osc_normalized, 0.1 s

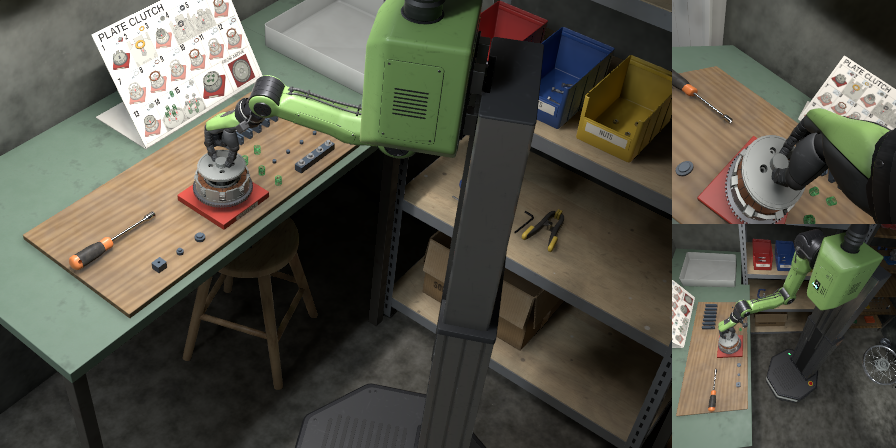R 480 -222 984, 3 10 -99, 94 -35 0, 12, tips 15 28 124, 16 64 126, 6 45 63, -11 44 55. Base. Camera -66 1304 2317, 13 -71 -69, -98 -21 4

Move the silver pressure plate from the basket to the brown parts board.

[0.001, -0.001, 0.013, 0.000, 0.000, 0.000, 1.00, 0.000, 0.000, 0.000, 0.000, 0.000, 0.000, 0.000, 0.000, 0.000, 0.000, 0.000, 0.000, 0.000, 0.000, 0.000]
